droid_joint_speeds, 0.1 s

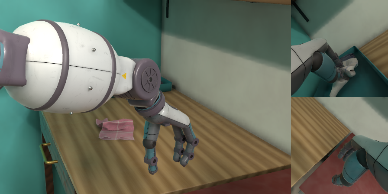R joints 41 79 -52 110 64 -38 15, 578 -439 139, -1 0 -100, 94 35 -1, 62, tips 21 17 154, 30 99 155, 6 99 154. L joints 20 25 17 80 46 -29 -31, 755 589 66, 55 10 -83, -83 -5 -56, 0, tips 20 -44 153, 31 -62 155, 4 -57 153. Torso joints 552. Base. Camera 288 -1158 543, 30 91 -30, 95 -31 1

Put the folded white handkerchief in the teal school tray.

[0.00, 0.01, 0.00, 0.00, 0.00, 0.00, 0.00, 0.48, 0.000, 0.000, 0.000, 0.000, 0.000, 0.000, 0.000, 0.000, 0.000, -0.46, 0.18, -0.14, 0.18, 0.72, 0.49, -0.34, 1.00, 0.000, 0.000, 0.000, 0.000, 0.000, 0.000, 0.000, 0.000, 0.000, 0.000, 0.000, 0.000, 0.00]
